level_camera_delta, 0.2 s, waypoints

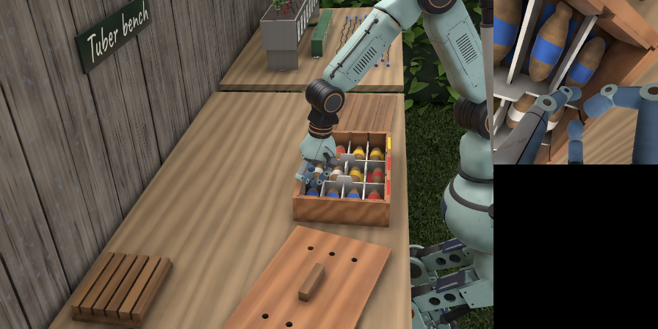R 109 786 1228, -14 99 3, -96 -14 22, 9, tips 0 0 146, 17 9 109, -16 9 108. Base. Camera 846, -4 50 86, 100 9 0

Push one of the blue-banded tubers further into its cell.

R501505500500500500501t500500501i500500500m500500500 B500500500
